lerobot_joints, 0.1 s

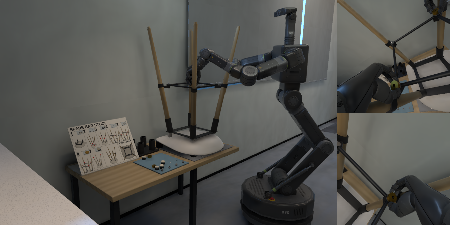R joints 74 16 -52 64 24 -93 58, 664 -177 1047, 1 -3 -100, 88 -48 2, 20, tips 12 30 123, 24 66 125, 6 66 125, -9 40 60, -21 39 54. L joints 68 24 -43 74 49 -82 8, 631 166 1048, -1 4 -100, -92 39 3, 20, tips 17 -31 123, 24 -64 124, 5 -68 124, -10 -40 59, -21 -39 54. Torso joints 344. Base. Camera 554 2115 1266, 12 -97 -21, -99 -13 0
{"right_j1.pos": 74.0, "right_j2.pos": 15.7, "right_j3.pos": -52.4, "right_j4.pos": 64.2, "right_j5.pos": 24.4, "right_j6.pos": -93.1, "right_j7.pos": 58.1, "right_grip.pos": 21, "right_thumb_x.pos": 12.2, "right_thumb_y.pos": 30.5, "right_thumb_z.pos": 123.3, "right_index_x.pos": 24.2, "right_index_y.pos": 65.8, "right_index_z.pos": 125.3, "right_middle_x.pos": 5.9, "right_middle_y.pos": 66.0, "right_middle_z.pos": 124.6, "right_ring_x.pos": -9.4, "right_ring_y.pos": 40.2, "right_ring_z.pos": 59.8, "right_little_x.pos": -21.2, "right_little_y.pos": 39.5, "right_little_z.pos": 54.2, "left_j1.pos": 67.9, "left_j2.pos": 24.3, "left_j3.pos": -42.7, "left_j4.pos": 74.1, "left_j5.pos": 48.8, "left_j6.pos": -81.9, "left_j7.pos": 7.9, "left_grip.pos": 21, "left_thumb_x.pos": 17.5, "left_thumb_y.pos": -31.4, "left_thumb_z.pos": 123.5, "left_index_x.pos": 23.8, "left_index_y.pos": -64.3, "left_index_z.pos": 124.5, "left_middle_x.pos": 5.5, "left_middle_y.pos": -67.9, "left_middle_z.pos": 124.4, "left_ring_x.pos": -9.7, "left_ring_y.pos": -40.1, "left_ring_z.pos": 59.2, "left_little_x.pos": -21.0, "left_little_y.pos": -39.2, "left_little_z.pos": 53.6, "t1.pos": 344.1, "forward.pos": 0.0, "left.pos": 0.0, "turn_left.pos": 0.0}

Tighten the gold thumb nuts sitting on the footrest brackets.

{"right_j1.pos": 74.4, "right_j2.pos": 14.6, "right_j3.pos": -52.7, "right_j4.pos": 63.0, "right_j5.pos": 23.1, "right_j6.pos": -94.7, "right_j7.pos": 60.5, "right_grip.pos": 23, "right_thumb_x.pos": 13.9, "right_thumb_y.pos": 29.7, "right_thumb_z.pos": 123.4, "right_index_x.pos": 24.0, "right_index_y.pos": 66.9, "right_index_z.pos": 125.3, "right_middle_x.pos": 6.9, "right_middle_y.pos": 67.0, "right_middle_z.pos": 124.6, "right_ring_x.pos": -9.5, "right_ring_y.pos": 40.3, "right_ring_z.pos": 61.4, "right_little_x.pos": -21.1, "right_little_y.pos": 39.5, "right_little_z.pos": 55.6, "left_j1.pos": 67.9, "left_j2.pos": 24.5, "left_j3.pos": -42.0, "left_j4.pos": 73.3, "left_j5.pos": 51.1, "left_j6.pos": -81.2, "left_j7.pos": 4.3, "left_grip.pos": 23, "left_thumb_x.pos": 17.2, "left_thumb_y.pos": -30.7, "left_thumb_z.pos": 123.3, "left_index_x.pos": 22.8, "left_index_y.pos": -67.3, "left_index_z.pos": 124.5, "left_middle_x.pos": 6.3, "left_middle_y.pos": -68.1, "left_middle_z.pos": 124.4, "left_ring_x.pos": -9.7, "left_ring_y.pos": -40.2, "left_ring_z.pos": 60.8, "left_little_x.pos": -20.6, "left_little_y.pos": -39.1, "left_little_z.pos": 55.1, "t1.pos": 344.1, "forward.pos": 0.2, "left.pos": 0.1, "turn_left.pos": 0.0}
